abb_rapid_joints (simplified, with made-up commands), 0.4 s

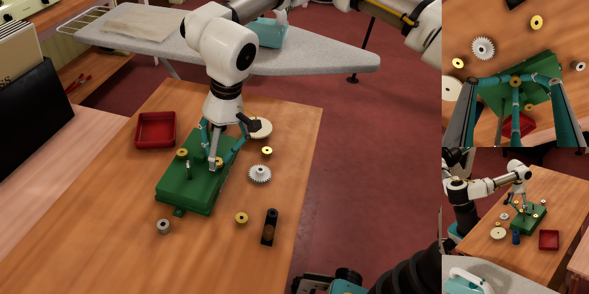R joints 109 30 -99 103 -87 82 -148, 516 -16 63, 10 1 -100, 75 65 8, 22, tips 0 -17 198, 15 9 199, -15 9 200. Torso joints 244. Camera 286 424 598, 32 -64 -70, -90 -44 -1
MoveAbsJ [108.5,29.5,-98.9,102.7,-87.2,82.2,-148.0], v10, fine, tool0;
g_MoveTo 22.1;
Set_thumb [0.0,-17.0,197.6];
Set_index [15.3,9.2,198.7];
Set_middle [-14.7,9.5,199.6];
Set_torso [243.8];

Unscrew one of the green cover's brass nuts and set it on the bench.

MoveAbsJ [109.9,29.6,-99.2,103.2,-86.3,82.4,-115.0], v30, fine, tool0;
g_MoveTo 28.4;
Set_thumb [0.0,-19.7,197.7];
Set_index [18.5,11.0,198.9];
Set_middle [-18.7,11.2,199.6];
